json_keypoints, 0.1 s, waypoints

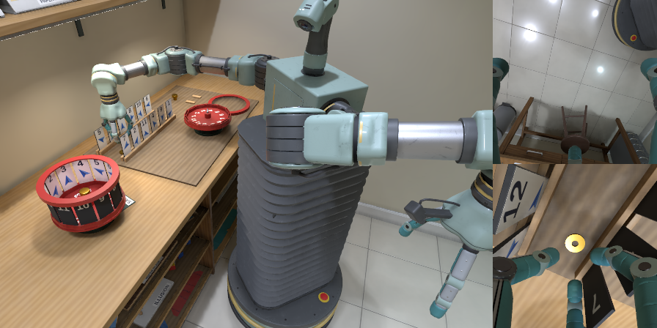R 569 -431 85, 0 0 -100, -71 71 0, 39, tips 0 -27 147, 24 14 146, -24 14 147. L 164 587 339, 0 0 -100, 0 -100 0, 142, tips 0 82 147, 71 -41 147, -71 -41 147. Base. Camera 587 713 759, -36 -71 -61, -90 43 3
{"right": {"points": [569.7, -430.7, 204.8, 589.9, -451.4, 84.8, 548.6, -409.8, 84.9], "thumb": [0.0, -27.5, 146.6], "index": [23.5, 13.8, 146.4], "middle": [-23.6, 13.6, 146.7]}, "left": {"points": [164.5, 587.2, 459.4, 164.0, 506.1, 339.4, 164.3, 668.2, 339.3], "thumb": [0.0, 82.0, 146.6], "index": [71.1, -41.0, 146.5], "middle": [-71.1, -41.0, 146.5]}, "base": [0.0, 0.0, 0.000]}

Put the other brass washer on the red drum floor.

{"right": {"points": [569.2, -430.3, 201.8, 589.9, -451.3, 81.8, 548.3, -409.4, 81.8], "thumb": [0.0, -27.8, 146.9], "index": [23.9, 13.7, 147.0], "middle": [-23.6, 13.8, 146.7]}, "left": {"points": [164.2, 587.3, 459.4, 163.8, 506.1, 339.4, 164.1, 668.2, 339.3]}, "base": [0.2, 0.0, 0.000]}
